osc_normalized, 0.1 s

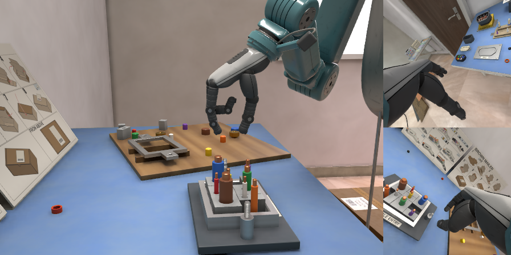R 377 -237 117, 0 0 -100, 88 -48 0, 17, tips 15 24 125, 15 69 126, 6 44 74. L 373 500 248, 0 0 -100, -86 -50 0, 96, tips 15 12 123, 21 -106 124, 4 -106 125. Base. Camera 756 279 267, -49 -84 -23, -86 51 -2

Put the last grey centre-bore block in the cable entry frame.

[0.023, -0.174, -0.011, 0.004, 0.001, -0.046, 0.65, 0.000, 0.000, 0.000, 0.000, 0.000, 0.000, 0.000, 0.000, 0.000, 0.000, 0.000, 0.000, 0.000, 0.000, 0.000, -1.00, 0.000, 0.000, 0.000, 0.000, 0.000, 0.000, 0.000, 0.000, 0.000, 0.000, 0.000, 0.000]
